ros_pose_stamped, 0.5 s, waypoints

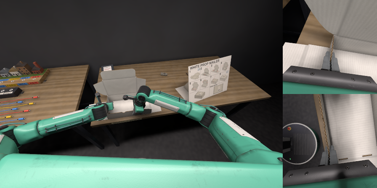R 481 66 47, -4 31 -95, 98 19 2, 2. L 557 274 42, 74 14 -66, 19 -98 0, 2. Base. Camera 131 4 663, 65 2 -76, 3 -100 0
right_pose: {position: {x: 0.4813, y: 0.0664, z: 0.0469}, orientation: {x: -0.627, y: -0.763, z: -0.105, w: 0.116}}
right_gripper: {position: 0.0025}
left_pose: {position: {x: 0.5570, y: 0.2739, z: 0.0418}, orientation: {x: -0.907, y: -0.087, z: -0.411, w: 0.038}}
left_gripper: {position: 0.0020}
base: {forward: 0.0000, left: 0.0000, turn_left: 0.000}

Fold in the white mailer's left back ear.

right_pose: {position: {x: 0.4746, y: 0.0895, z: 0.0451}, orientation: {x: -0.625, y: -0.764, z: -0.102, w: 0.121}}
right_gripper: {position: 0.0002}
left_pose: {position: {x: 0.5543, y: 0.3007, z: 0.0395}, orientation: {x: -0.902, y: -0.093, z: -0.418, w: 0.047}}
left_gripper: {position: 0.0000}
base: {forward: 0.0003, left: -0.0001, turn_left: 0.000}
